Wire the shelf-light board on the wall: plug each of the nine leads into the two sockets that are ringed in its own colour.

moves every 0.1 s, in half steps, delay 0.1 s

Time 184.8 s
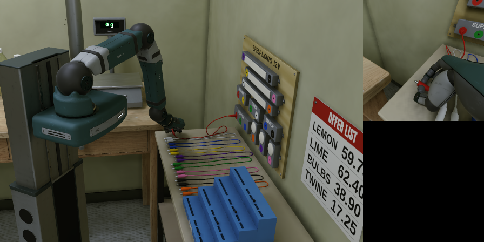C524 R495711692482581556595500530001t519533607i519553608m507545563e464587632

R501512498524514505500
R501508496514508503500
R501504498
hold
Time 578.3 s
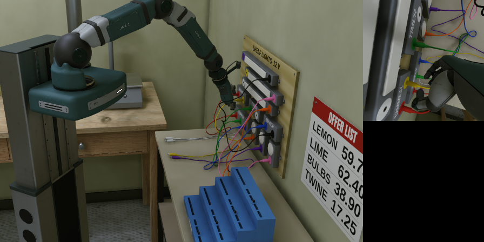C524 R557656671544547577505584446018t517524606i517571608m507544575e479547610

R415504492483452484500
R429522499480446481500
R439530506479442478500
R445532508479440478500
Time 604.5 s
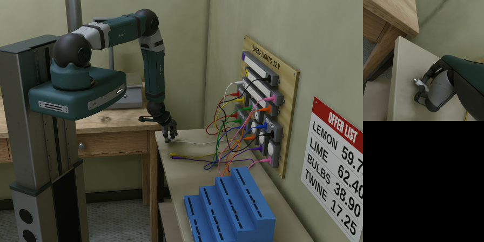C524 R492709666510599497550498587001t518534607i519554609m507545563e468570630

R497500507524544525500
R497502507526546526500
R497502507526544526500
R498502506526544526500
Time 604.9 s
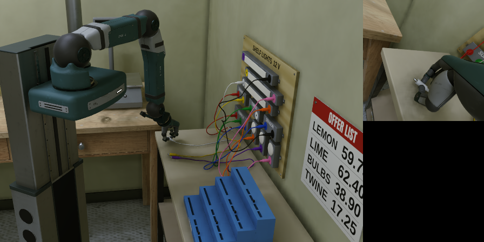C524 R491709669493599514575496566001t518534607i519554609m507545563e468572630

R498502506526542526500
R497504507525538523500
R497508507523532518500
R499512508523526513500
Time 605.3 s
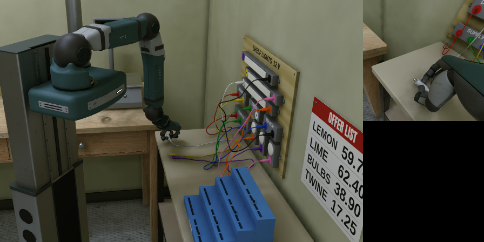C524 R490710671484593534590500543001t518534607i519554609m507545563e468575630

R499512508530528512500
R498514510538530513500
R499512508539528509500
R502510505536522508500
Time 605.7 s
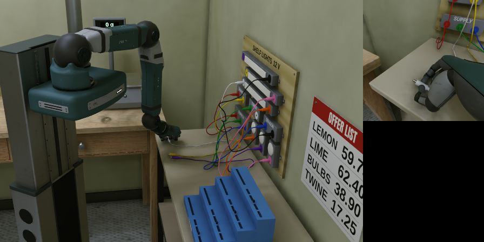C524 R490712674485580558597500524001t518534607i519554609m507545563e468584631

R501506503526516506500
R501506503516510502500
R501506503508504501500
hold
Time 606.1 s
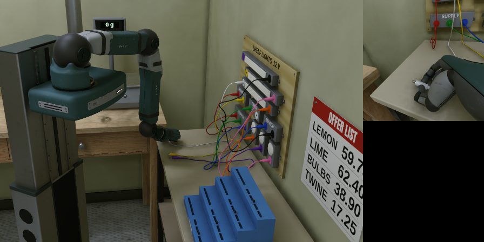C524 R490712675488571570599500517001t519534607i519554608m507545563e468589630

R500504500
hold
Rt499507496i503487492
Rt500514491i504481486m500500501
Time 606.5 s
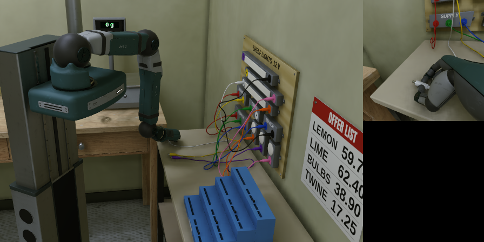C524 R490712675488571570599500516001t519534607i519554609m507545563e468589630

Rt501521486i506476480
hold
Rm500500499
Ri506476479
hold
Rt501520487i506477481
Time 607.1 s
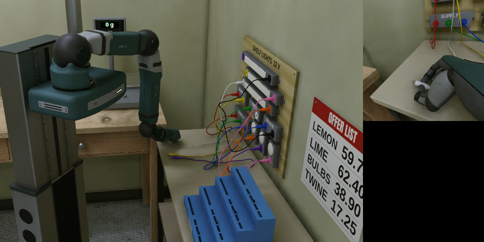C524 R490712675488571570599500516001t519534607i519554609m507545562e468589630

Rt500516489i505480484m500501499
Rt500512493i504483488
Rt499508495i503487491
Rt498504497i502490493
Rt498503497i502491494
Rt498502498i501492495
Rt499501498i499493496
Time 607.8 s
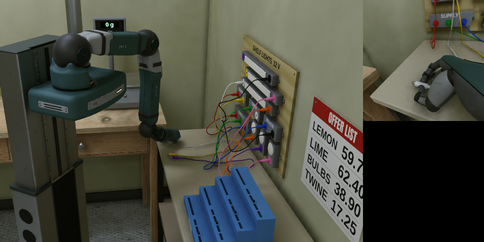C524 R490712675488571570599500516002t518533607i521554609m507546562e468589630

Rt499504497i501490493m500499502
Rt501512493i504483488m500499503
Rt502521487i505477481
Rt502522485i505476479m500500501
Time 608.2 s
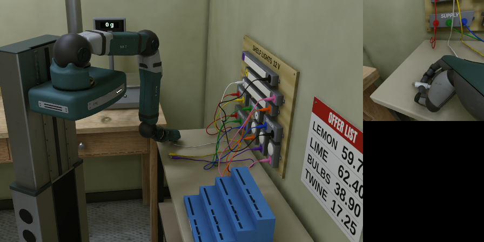C524 R490712675488571570599500516001t517533607i519554609m507545564e468589630

Rt502523484i506475478m500500499
hold
Rt503523484
R500496500
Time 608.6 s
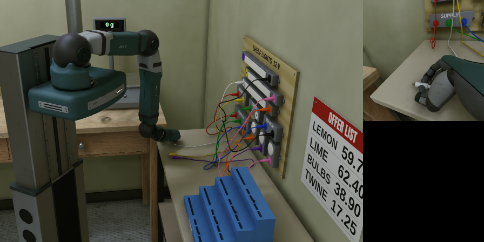C524 R490712675488571570599500516001t517534607i519554609m507545563e468589630

R500474500t503522485i506475479
R504448500501502503500
R516428493503510510500
R532422485503520519500
